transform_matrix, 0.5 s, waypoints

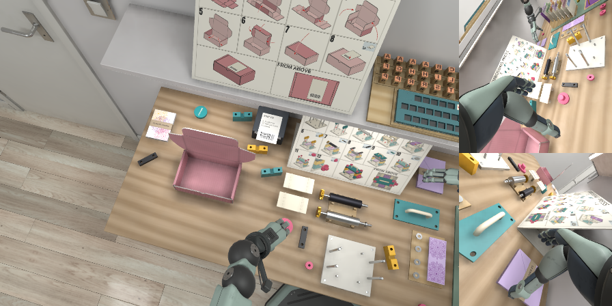R 473 -448 866, 3 0 -100, 55 84 2, 81, tips 13 -19 98, 18 98 99, 3 98 100, -10 99 97. L 417 190 1039, 1 0 -100, -42 91 -1, 81, tips 13 10 103, 18 -89 104, 3 -90 105, -10 -90 102. Base. Camera 348 314 1980, 35 -7 -94, -23 -97 -1
right matrix: -0.835 0.550 0.034 0.473 0.550 0.835 0.004 -0.448 -0.026 0.022 -0.999 0.866; gripper: 0.081; thumb: 0.013 -0.019 0.098; index: 0.018 0.098 0.099; middle: 0.003 0.098 0.100; ring: -0.010 0.099 0.097
left matrix: -0.908 -0.419 0.007 0.417 -0.419 0.908 -0.003 0.190 -0.005 -0.006 -1.000 1.039; gripper: 0.081; thumb: 0.013 0.010 0.103; index: 0.018 -0.089 0.104; middle: 0.003 -0.090 0.105; ring: -0.010 -0.090 0.102
base: 0.000 0.000 0.000

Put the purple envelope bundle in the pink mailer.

right matrix: -0.859 0.510 0.051 0.513 0.510 0.860 -0.003 -0.476 -0.045 0.023 -0.999 0.845
left matrix: -0.908 -0.419 0.007 0.416 -0.419 0.908 -0.004 0.191 -0.005 -0.007 -1.000 1.039; index: 0.018 -0.090 0.104; middle: 0.003 -0.089 0.105
